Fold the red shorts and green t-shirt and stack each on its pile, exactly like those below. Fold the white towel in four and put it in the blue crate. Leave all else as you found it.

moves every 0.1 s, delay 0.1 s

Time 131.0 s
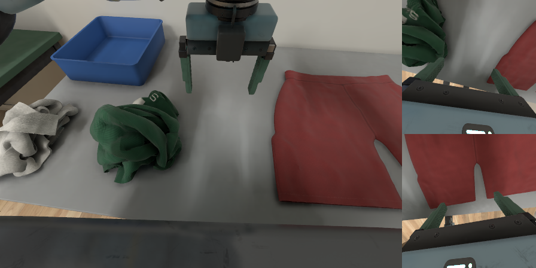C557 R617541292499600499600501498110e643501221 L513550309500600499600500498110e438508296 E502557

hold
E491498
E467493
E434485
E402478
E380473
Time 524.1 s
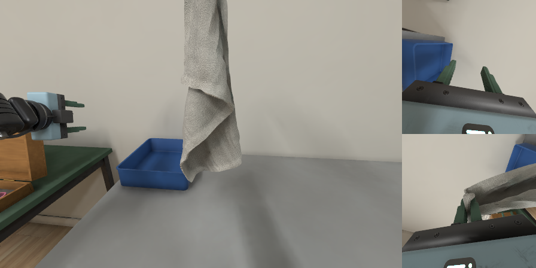C520 R510454337465521591507598481009e579500275 L410529366499526597499403526059e372529248 E500520

hold
hold
hold
hold
hold
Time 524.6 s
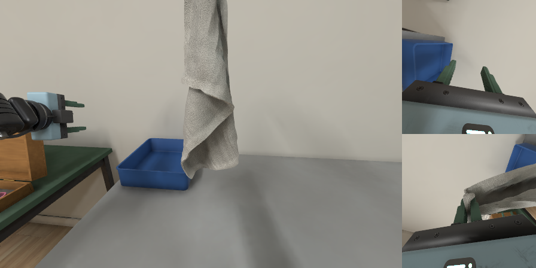C520 R510454337465521591507598481009e579500275 L410529366499526597499403526059e372529248 E500520

hold
hold
hold
hold
hold
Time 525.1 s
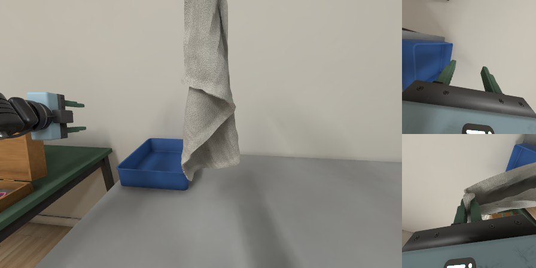C520 R510454337465521591507598481009e579500275 L410529366499526597499403526059e372529248 E500520

hold
hold
hold
hold
hold
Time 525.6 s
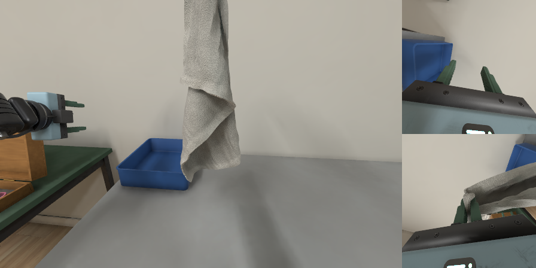C520 R510454337465521591507598481009e579500275 L410529366499526597499403526059e372529248 E500520

hold
hold
hold
hold
hold
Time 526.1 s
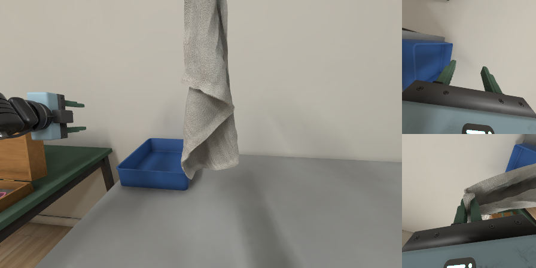C520 R510454337465521591507598481009e579500275 L410529366499526597499403526059e372529248 E500520

hold
hold
hold
hold
hold
hold
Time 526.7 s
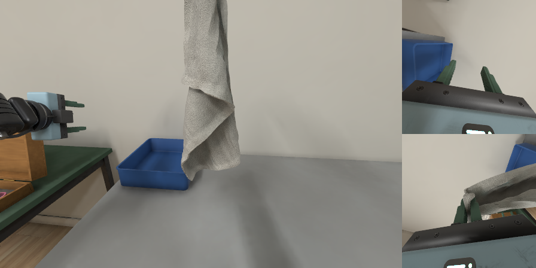C520 R510454337465521591507598481009e579500275 L410529366499526597499403526059e372529248 E500520

hold
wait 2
B500499500
B499495498
R501500500 B498489496
B497482494
